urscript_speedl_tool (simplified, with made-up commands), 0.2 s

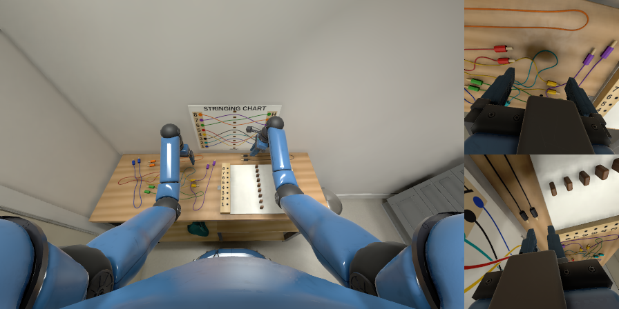R 116 678 533, -34 94 4, -12 0 -99, 23. L -264 693 476, 0 100 0, 100 0 1, 94. Base. Camera 1597, 0 80 60, 100 0 0

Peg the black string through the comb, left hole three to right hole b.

right: speedl(in_tool([0.000, 0.000, 0.000, 0.00, 0.00, 0.00]), a=5)
right: rq_move(193)
left: speedl(in_tool([0.000, 0.000, 0.000, 0.00, 0.00, 0.00]), a=5)
left: rq_move(0)
set_base([0.000, 0.000, 0.00])
